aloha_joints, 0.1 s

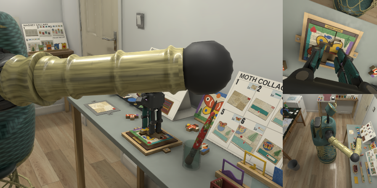R joints 106 54 66 126 91 75 74, 589 -201 856, 0 0 -100, 7 100 0, 38. Torso joints 584. Camera -67 -1032 1355, 56 76 -33, 81 -59 1
[1.848, 0.942, 1.144, 2.195, 1.590, 1.318, 1.287, 0.34, 0.584]

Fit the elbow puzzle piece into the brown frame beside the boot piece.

[1.845, 0.941, 1.142, 2.196, 1.585, 1.314, 1.291, 0.29, 0.584]
